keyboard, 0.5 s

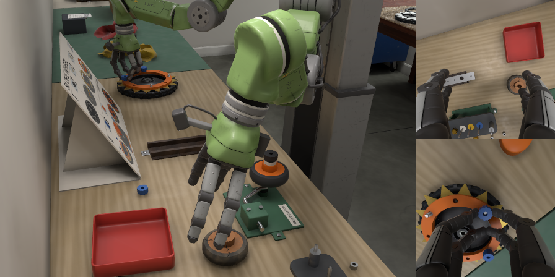R -275 564 1499, 0 100 0, -86 0 50, 19, tips 18 -18 147, 18 18 146, -18 7 142, -18 -5 142. L 3 407 536, -31 95 -9, -3 8 100, 126, tips 18 74 147, 18 -74 147, -18 -74 147, -18 74 147. Base. Camera 1438, 1 48 88, 100 -1 0

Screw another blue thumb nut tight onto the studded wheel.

R> d4 s3 e15 z6 thumb 0 -20 6 index 0 25 10 middle 0 16 7 ring 0 -16 7
